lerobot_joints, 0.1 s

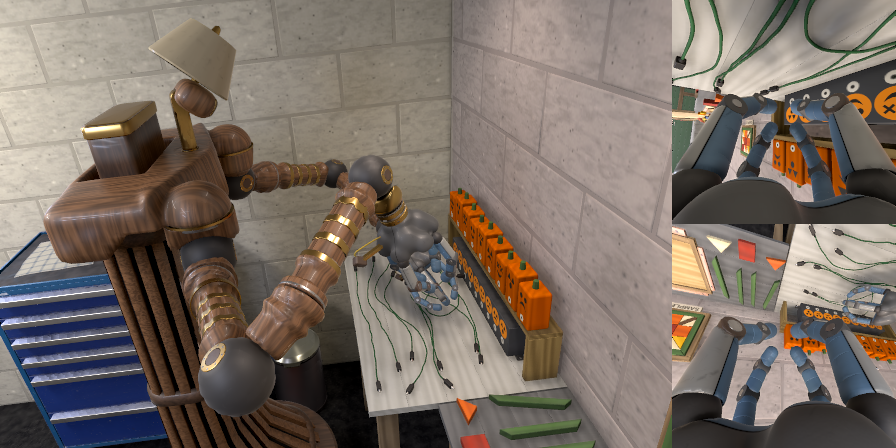R joints 79 91 -60 130 95 -92 -7, 571 -353 411, 42 11 -90, 44 84 31, 35, tips 0 -28 179, 27 0 178, 0 27 178, -27 0 178. L joints 47 75 -106 118 41 -39 -6, 688 -28 101, 47 -61 -64, 26 79 -56, 35, tips 0 27 179, 28 0 179, 0 -27 179, -27 0 179. Torso joints 310. Base. Camera 364 -1204 986, 2 90 -44, 99 -7 -10
{"right_j1.pos": 78.8, "right_j2.pos": 91.4, "right_j3.pos": -59.5, "right_j4.pos": 129.9, "right_j5.pos": 94.8, "right_j6.pos": -91.7, "right_j7.pos": -7.2, "right_grip.pos": 18, "right_thumb_x.pos": 0.0, "right_thumb_y.pos": -27.6, "right_thumb_z.pos": 178.7, "right_index_x.pos": 26.8, "right_index_y.pos": -0.1, "right_index_z.pos": 178.4, "right_middle_x.pos": 0.0, "right_middle_y.pos": 27.0, "right_middle_z.pos": 178.5, "right_ring_x.pos": -26.8, "right_ring_y.pos": -0.1, "right_ring_z.pos": 178.4, "left_j1.pos": 46.9, "left_j2.pos": 75.4, "left_j3.pos": -105.7, "left_j4.pos": 118.1, "left_j5.pos": 41.2, "left_j6.pos": -38.7, "left_j7.pos": -6.2, "left_grip.pos": 18, "left_thumb_x.pos": 0.0, "left_thumb_y.pos": 26.9, "left_thumb_z.pos": 178.6, "left_index_x.pos": 27.6, "left_index_y.pos": 0.0, "left_index_z.pos": 178.7, "left_middle_x.pos": 0.2, "left_middle_y.pos": -27.2, "left_middle_z.pos": 179.0, "left_ring_x.pos": -26.9, "left_ring_y.pos": -0.2, "left_ring_z.pos": 179.1, "t1.pos": 309.7, "forward.pos": 0.0, "left.pos": 0.0, "turn_left.pos": 0.0}

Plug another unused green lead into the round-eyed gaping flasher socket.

{"right_j1.pos": 78.9, "right_j2.pos": 91.3, "right_j3.pos": -59.5, "right_j4.pos": 129.9, "right_j5.pos": 94.8, "right_j6.pos": -91.6, "right_j7.pos": -7.2, "right_grip.pos": 18, "right_thumb_x.pos": 0.0, "right_thumb_y.pos": -27.5, "right_thumb_z.pos": 178.6, "right_index_x.pos": 27.2, "right_index_y.pos": -0.1, "right_index_z.pos": 178.6, "right_middle_x.pos": 0.0, "right_middle_y.pos": 27.3, "right_middle_z.pos": 178.7, "right_ring_x.pos": -27.2, "right_ring_y.pos": -0.1, "right_ring_z.pos": 178.6, "left_j1.pos": 40.0, "left_j2.pos": 81.6, "left_j3.pos": -108.4, "left_j4.pos": 111.9, "left_j5.pos": 53.1, "left_j6.pos": -28.4, "left_j7.pos": -15.2, "left_grip.pos": 18, "left_thumb_x.pos": 0.0, "left_thumb_y.pos": 27.7, "left_thumb_z.pos": 178.8, "left_index_x.pos": 27.6, "left_index_y.pos": 0.0, "left_index_z.pos": 178.8, "left_middle_x.pos": 0.2, "left_middle_y.pos": -26.8, "left_middle_z.pos": 178.7, "left_ring_x.pos": -26.5, "left_ring_y.pos": -0.3, "left_ring_z.pos": 178.9, "t1.pos": 309.9, "forward.pos": 0.0, "left.pos": 0.0, "turn_left.pos": 0.0}
